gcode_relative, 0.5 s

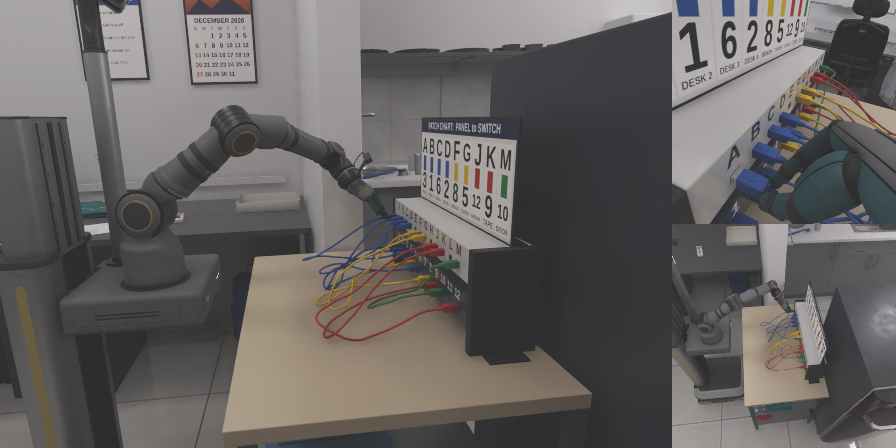R 611 100 148, 59 2 -81, 2 -100 -1, 1, tips 13 29 104, 13 48 106, 5 36 62. Base. Camera 366 -1004 394, 10 97 -23, 99 -11 -3

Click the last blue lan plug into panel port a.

G91 G1 X5.5 Y-0.8 Z0.4 A0.0 B0.0 C0.0 S0.0
M100 (thumb) 1.3 9.7 -4.3
M100 (index) 2.2 -8.7 -3.5
